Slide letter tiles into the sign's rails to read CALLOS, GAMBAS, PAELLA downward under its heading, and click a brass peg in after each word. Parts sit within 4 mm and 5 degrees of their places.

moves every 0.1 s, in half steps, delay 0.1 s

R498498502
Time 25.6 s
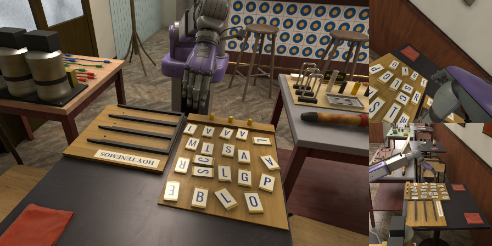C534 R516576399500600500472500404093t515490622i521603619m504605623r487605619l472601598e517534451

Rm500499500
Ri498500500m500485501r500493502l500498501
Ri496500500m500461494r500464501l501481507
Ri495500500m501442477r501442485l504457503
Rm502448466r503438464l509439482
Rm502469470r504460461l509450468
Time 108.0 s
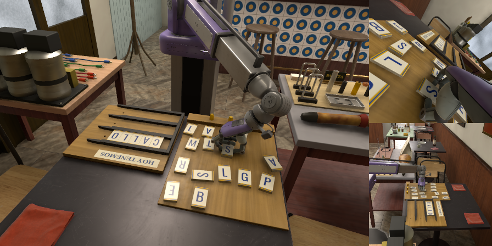C534 R541633404500600500403500526015t517524604i517574604m507534582r492531575l483531566e559576423

R500500500m500499496r500499496l501500498
Rm500500497r500499496l500500498
Rm500500497r500499496
Rr500500497
R500492502
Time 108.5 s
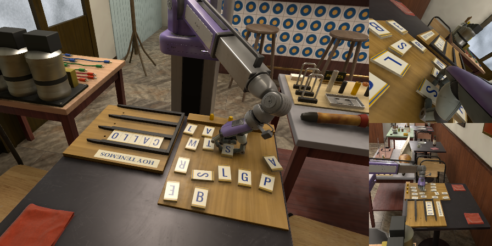C534 R541633404500600500403500526014t517524604i517574605m507533576r492529569l483530561e559576423

R500484502
R498476502500498500500
R494470501500496500500
R482464500500488500500
R467460500500478500500
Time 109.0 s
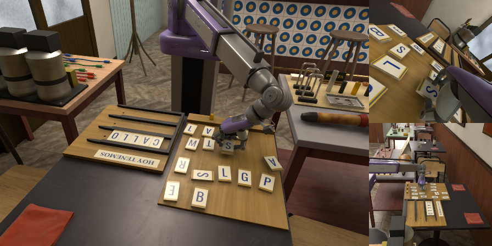C534 R540628404500600500403500524014t517524604i517573605m507533575r492529569l483530561e559573424

R455464499498468500500t501503499i501496499r500500498
R447472497498462500500
R445480499500460500500
R443486499500460500500
R445492499500460500500
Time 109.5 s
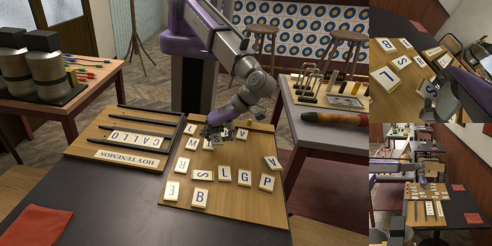C534 R528621404500600501400501493014t517524604i517573605m507533575r492529568l483530561e548566431

R445496499498460502500
R445498499498460502500
R445498501498460500500
R447498501498460500500
R445498501498460500500
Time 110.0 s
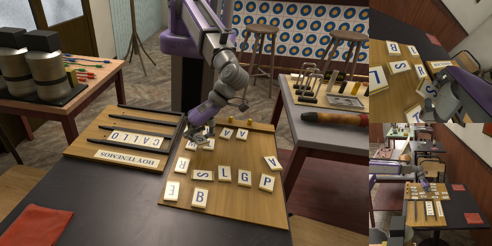C534 R514620403500600500409501458014t517524604i517573605m507533575r492529568l483530561e533564441

R445498501500460500500
R444498503500460500500
R444498503498460502500
R446498503498460500500
R446498503498460500500
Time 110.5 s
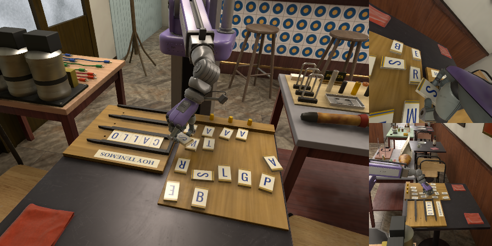C534 R500620403500600500430500428014t517524604i517573605m507533575r492529568l483530561e516564449

R444498503498460500500
R444498505500462500500
R445498507500460500500
R447498508500460500500
R445498507498460502500
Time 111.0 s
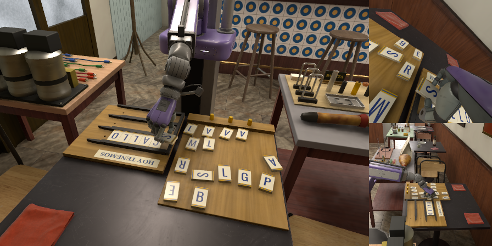C534 R486620404500600500460501408014t517524604i517573605m507533575r492529568l483530561e498564455

R445500507498460502500
R447500508500460500500
R447498508500460500500
R447498510500460500500
R447498512500458500500
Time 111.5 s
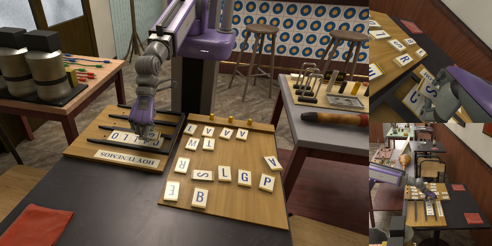C534 R472620406500600500495500400014t517524604i517573605m507533575r492529568l483530561e479564457

R447498512500458500500
R447498512500460500500
R449498512500460500500
R449498512500460500500
R448498514500460500500
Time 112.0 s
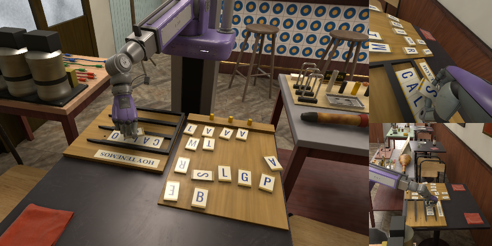C534 R459620408500600500531500405014t517524604i517573605m507533575r492529568l483530561e460564456

R448500514500460500500
R448500514500458500500
R448498514500460500500
R448498516502460500500
R448498516502460500500
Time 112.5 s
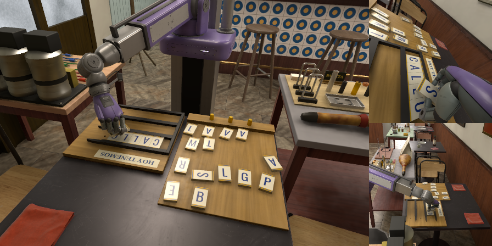C534 R446620412501600499563499422014t517524604i517573605m507533575r492529568l483530561e441565452

R450500516500460500500
R450500516500460500500
R449500518500460500500
R450502516502460500500
R450506516502460500500
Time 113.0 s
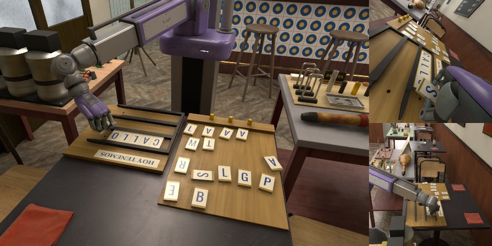C534 R432621416501600499586499450014t517524604i517573605m507533575r492529568l483530561e423566447

R452512517502462500500
R458516516500466500500
R467520512500474500500
R478520508500484502500
R491514504
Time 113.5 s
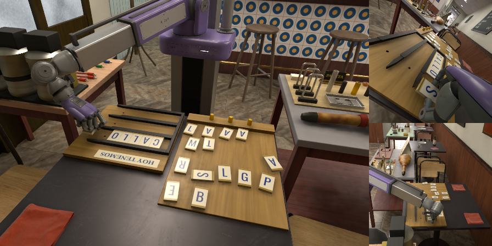C534 R422625419501600500597499477014t517524604i517573605m507533575r492529568l483530561e410569441

R500504502502498500500
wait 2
R500498502
hold
R500502500
R500510498498500502500
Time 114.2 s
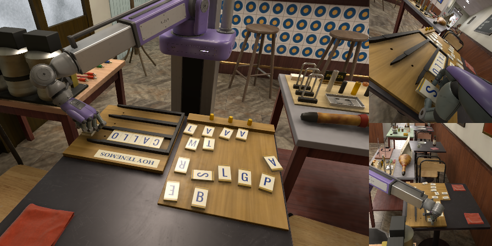C534 R421626420500600500598500479014t517524604i517573605m507533575r492529568l483530561e409571440

R500516498
R502516500
R502510500t500502500i500498499r500500499
R504502501t499500500i499500500r499500500
R508498500t500499500i500501500r499500500
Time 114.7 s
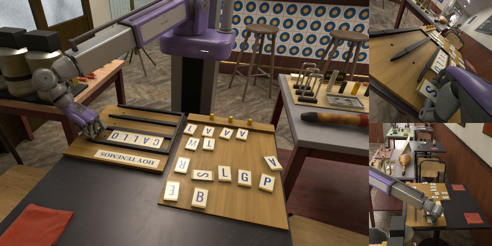C534 R421630419500600500598500479014t517524604i517573605m507533575r492529568l483530561e409574440

R513498498r500500499
R517496497499500494500t500499500i500501500r501500500
R521494498497500483500t500498501i500502500
R523492498495500476500t500498501
R523492498493498474500
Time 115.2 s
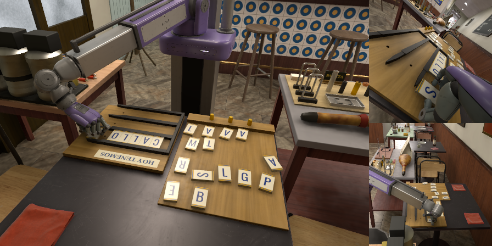C534 R425629418505600499598495479017t517522604i517575605m507533575r493529569l483530561e411575440

R529494496494498478500
R540496492
R547498491
R547498491
R540498494
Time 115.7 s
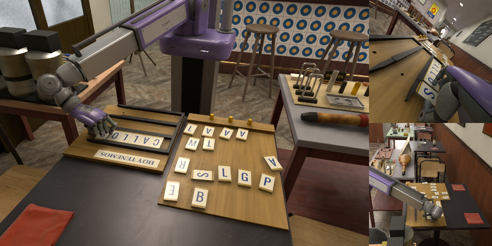C534 R434628417518598496596481480019t517521605i517576605m507533575r493529569l483530561e413578439

R534498495
R521498498
R510498500
hold
hold
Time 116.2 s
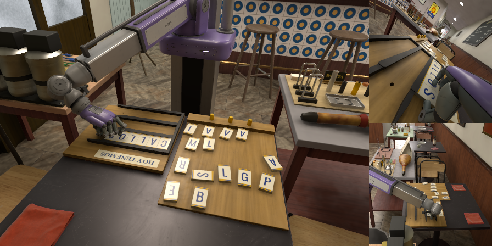C534 R441628415518598495596481480019t517520605i517576605m507533575r493529569l483530561e419577439

R502488500
R502474500502500502500
R502458500502500509500
R502450500503500517500t499500500m500501503r499500501l500500502
R502458498504500521500m500502507r499500503l499501504
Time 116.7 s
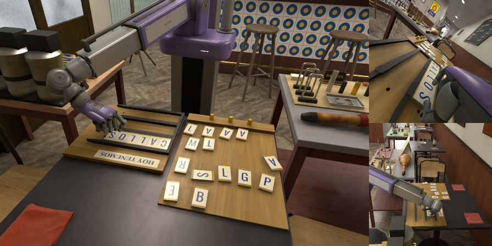C534 R441622415514599497597485480019t517520605i517576605m507533575r493529569l483530561e420573438

R502474498504500521500m500502508r499501506l500501505
R502486498503500515500m499502507r499502506l500501505
R502494500502500511500m499502505l500502504
Rr500501503l500501502
R500498502m500501502l500501502
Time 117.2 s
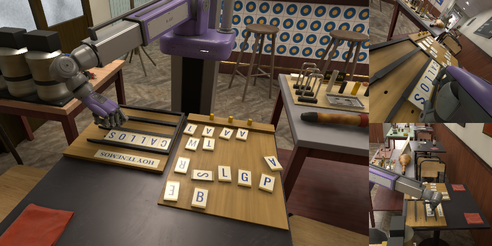C534 R441618415500600499598500480021t516520606i517576605m506536585r491531576l482532568e427563438

Rl500500503
Ri499500500
hold
hold
hold
R502498502
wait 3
Rt500499501i500501502m500500501
Rt501495507i500508509m499505509
Rt502486513i502517514m498522528
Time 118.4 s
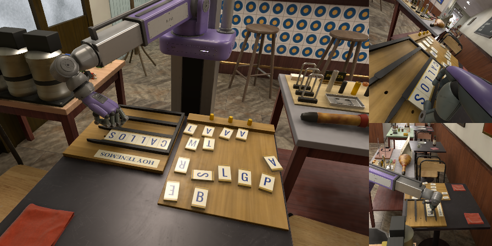C534 R441617415500600499598500480022t516520606i516577606m506536587r492531578l482532570e427563438

Rt501476514i505523511m499552535
Rt498475510i507519505m501554527
Rt499484504m502548510
Rt500492500m502526500
Rt499498500i501501500
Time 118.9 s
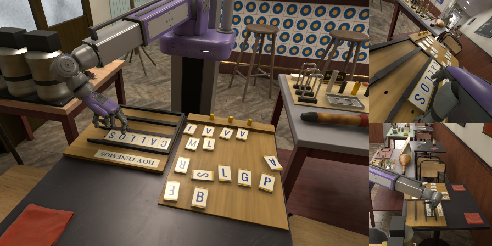C534 R441617415500600499598500480093t517492622i523603619m506598624r492531578l482532570e427563438

hold
R500494502t498505500i500497501m500496500
R500486502t499509500i500494502m500492500
R500484500t500511500i500491503m500489500
R500490500t500511500i500490503m500489500
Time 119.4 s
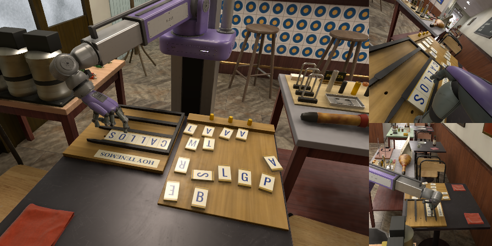C534 R441616415500600499598500480088t515497622i523599620m506599623r492531578l482532570e427562438

Rt500511500i500490502m500489500
Rt500511500i500489501m500488500
Rt500509500i500489501m500488500
Rt500507500i500489500m500488500
Rt500505500i500489500m500489500
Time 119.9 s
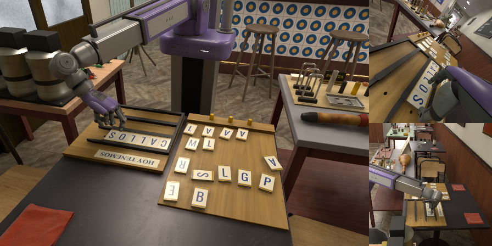C534 R441615415500600499598500480055t515512622i523583623m506581623r492531578l482532570e427561438

Rt500505500i500491500m500489500
Rt500506500i500491500m500495500
Rt500507500m500495500
R500500502t500508500i500495500m500497500e500498500
Rt499508500
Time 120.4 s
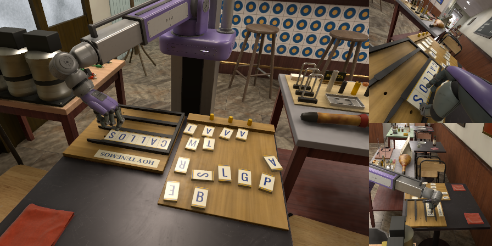C534 R441615415500600499598500480034t516521622i523569623m506569623r492531578l482532570e427561438

Rt499505500e500496500
Rt500502500i500498500m500499500e500496498
Rt500502500i500499500e502492498
Re500494498
Re500494498
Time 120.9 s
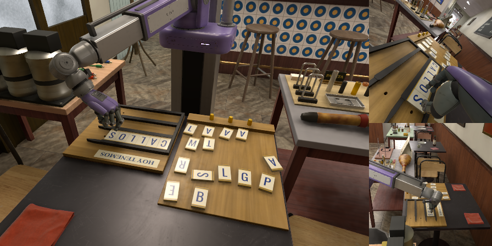C534 R441615415500600499598500480025t515527622i523567623m506567623r492531578l482532570e427560438

R502498502e500494500
hold
Re502496500
hold
hold
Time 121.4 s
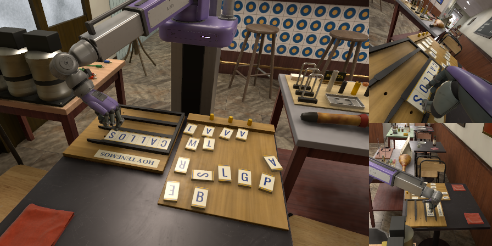C534 R442615415500600499598500480024t515528622i523566623m506567623r492531578l482532570e427559437

R500498502
hold
hold
B500502500
B499511500
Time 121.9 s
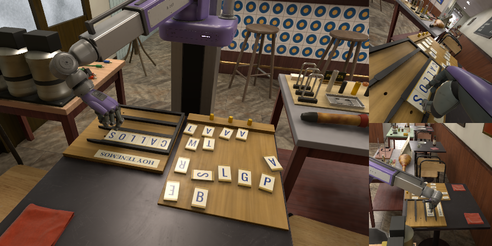C534 R441615415500600499598500480024t515528622i523566623m506567623r492531578l482532570e427559437

B497525500
B495540500
B495551500
B495556500
B494555500
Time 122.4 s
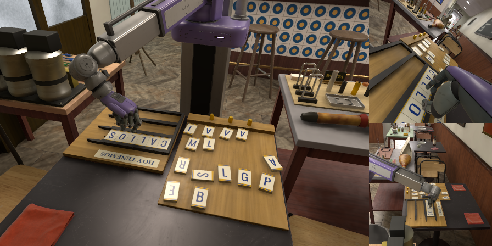C534 R460615412500600499598500480024t515528622i523566623m506567623r492531578l482532570e442559435

B495549500
B496537500
B498521500
hold
hold
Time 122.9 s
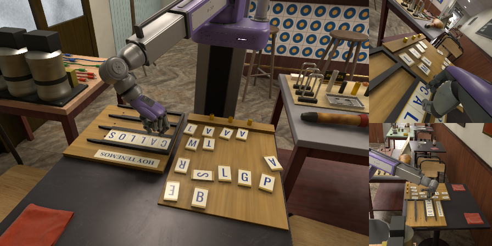C534 R479615408500600499598500480024t515528622i523567623m506567623r492531578l482532570e464559431

hold
R502498500
hold
hold
hold
R514494511500494500500
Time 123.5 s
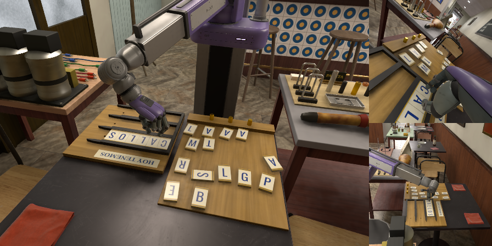C534 R479615408500600499598500480024t515528622i523567623m506567623r492531578l482532570e464559431

R530492524500488500500
R551492541500480500500
R568494555500472500500
R583496564500468500500
R588496567500466500500
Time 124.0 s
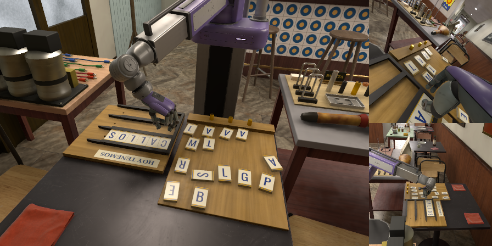C534 R488614416500600499600500493024t515528622i523567623m506567623r492531578l482532570e473557435

R590498569502464500500
R590498569502462498500
R590498571500462498500
R590498569500464498500
R585498566502466500500
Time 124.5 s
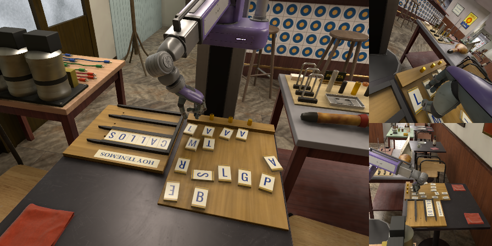C534 R511614433500600499597500525024t515528622i523567623m506567623r492531578l482532570e496556445

R578498559502470500500
R560498547500476498500
R539500530500484498500
R517506516500492498500
R505512505
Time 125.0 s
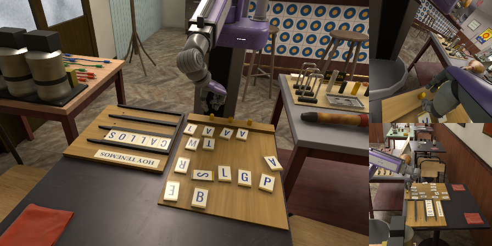C534 R529614446500600499588501547024t515528622i523567623m506567623r492531578l482532570e513555453

R500512500
R498510500
hold
hold
hold
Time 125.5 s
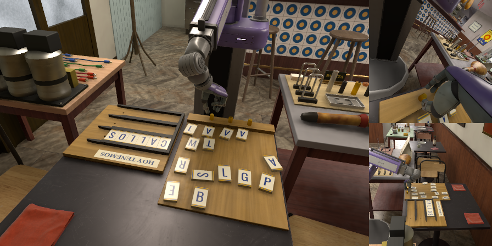C534 R530617447500600500588500548024t515528622i523567623m506567623r492531578l482532570e514558453

R500510500
R500518500502500500500
R500522500
R498520500
R498516500
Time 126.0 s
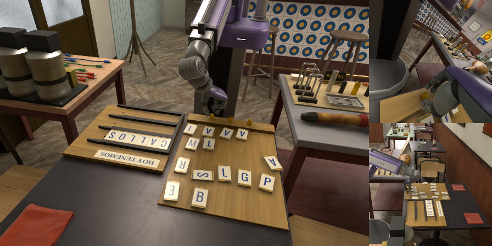C534 R530620447500600501588500548024t515528622i523567623m506567623r492531578l482532570e514560452

R500512502
hold
hold
R498498500
Rt500505500i500495500m500496500
Rt500506499i500493499m500495500
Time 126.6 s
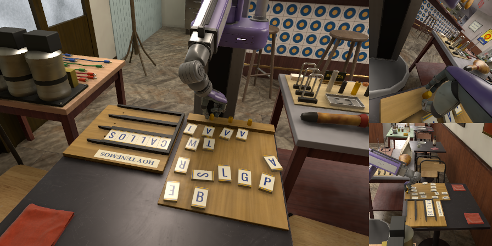C534 R530622447500600501588500548024t515528622i523567623m506567623r492531578l482532570e514563452

Rt500506499m500495500
Rt500505500i500496499m500495500
Rt500504500m500496500
Rt500500499i500503501m500499500
Rt501506497i499500500m500497498r500500498l501500499
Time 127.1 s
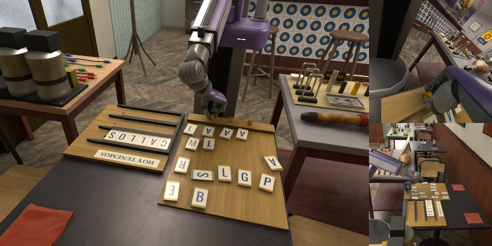C534 R530622447500600501588500548011t515534622i524560622m506561623r492531578l482532570e514563452

Rt501512495i499496499m499494497r500499496l502499496
Rt501510496i499495499m500495497
Rt500507498i500497499m500496498r500499496l502499496
R500496502t500508497m500495497r500499496l502499496
R500490502i500496499r500499496l501499496
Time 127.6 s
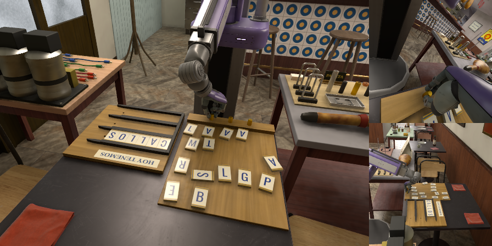C534 R530622447500600501588500548010t516536621i523561623m506560622r492530574l483531566e514563452

R500488500t501510497i499495499m499493498r500499496l501499496
R500492500r500499496l501500497
Rr500499496l501500497
Rt500511496m500492497r500499496
R498498502i499495499r500499496l500500498
